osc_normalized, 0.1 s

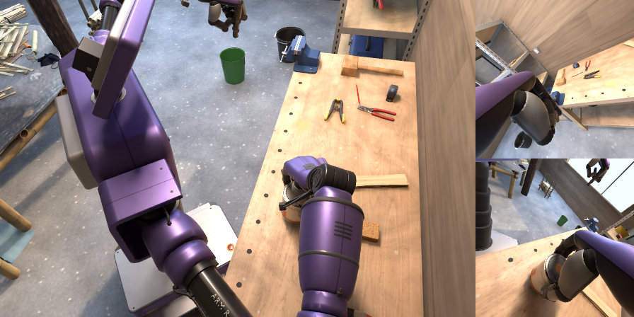R 487 -371 107, 0 0 -100, 26 97 0, 97, tips 27 20 218, 37 143 219, 7 143 220, -22 136 213, -48 140 191. L 640 360 338, 17 -4 -98, -95 25 -17, 0, tips 36 -76 141, 31 -80 217, 10 -76 130, -18 -71 116, -39 -68 105. Camera 98 -839 1086, 23 58 -78, 89 -46 -8

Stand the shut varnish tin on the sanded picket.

[0.058, -0.003, 0.099, 0.001, -0.003, -0.027, 0.02, 0.000, 0.000, 0.000, 0.000, 0.000, 0.000, 0.000, 0.000, 0.000, 0.000, 0.000, 0.000, 0.000, 0.000, 0.000, 0.000, 0.000, 0.000, 0.000, 0.000, 0.000, 1.00, 0.000, 0.000, 0.000, 0.000, 0.000, 0.000, 0.000, 0.000, 0.000, 0.000, 0.000, 0.000, 0.000, 0.000, 0.000]
